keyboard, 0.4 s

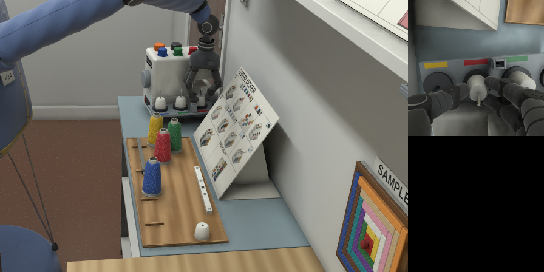R 52 794 1930, -1 100 0, -98 -1 -20, 22, tips 0 -22 176, 15 22 178, -15 22 178. Base. Camera 905, 3 45 89, 100 -8 0

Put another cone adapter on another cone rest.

> f1 x3 thumb 0 -5 2 index 0 3 1 middle 0 3 1
